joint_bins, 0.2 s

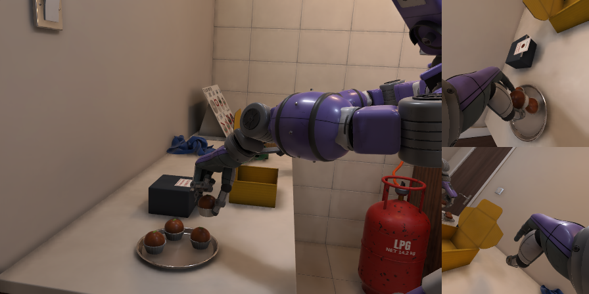R joints 108 66 -97 100 -148 -17 -132, 594 -159 177, 49 56 -67, 45 50 74, 25, tips 15 19 124, 15 74 126, 6 43 74, -10 40 66. L joints 85 82 -63 104 66 -46 -1, 528 425 100, 13 28 -95, -92 40 0, 27, tips 16 -17 125, 15 -76 125, 6 -43 68, -10 -41 61. Torso joints 388. Base. Camera 176 1079 399, 43 -87 -22, -89 -45 5

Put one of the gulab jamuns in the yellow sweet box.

128 128 128 128 128 128 128 65 128 128 128 128 128 128 128 128 128 128 128 128 141 121 119 152 106 110 162 33 128 128 128 128 128 128 128 128 128 128 128 128 128 128 128 128
